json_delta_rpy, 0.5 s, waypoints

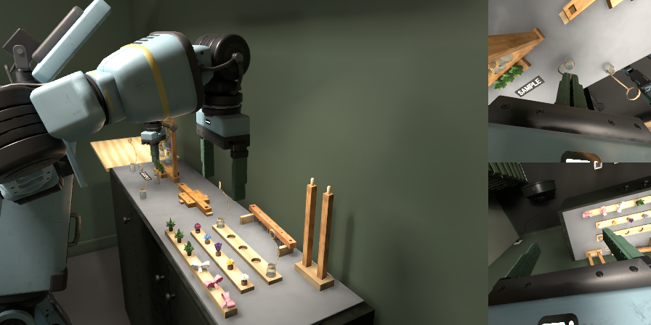R 311 -523 369, 0 0 -100, 1 100 0, 110. L 439 365 141, 0 0 -100, -73 -68 0, 3. Base. Camera 46 -1070 602, 47 83 -31, 87 -49 1

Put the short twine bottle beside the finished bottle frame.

{"right": {"position": {"x": -0.6, "y": 0.5, "z": 0.4}}, "left": {"position": {"x": 2.4, "y": -2.2, "z": -12.0}, "rotation": {"roll": -0.2, "pitch": -0.2, "yaw": 0.2}, "grip": 0.00}, "base": {"forward": 0.0, "left": 0.1, "turn_left": 0.0}}
